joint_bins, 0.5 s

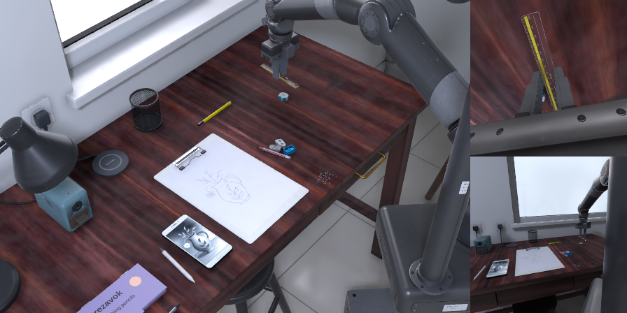R joints -28 62 7 55 -7 63 -4, 702 399 44, -1 1 -100, 62 -79 -1, 19. Camera -859 551 1207, 72 0 -69, -4 -100 -4

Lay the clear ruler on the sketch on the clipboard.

112 96 129 182 128 106 145 22
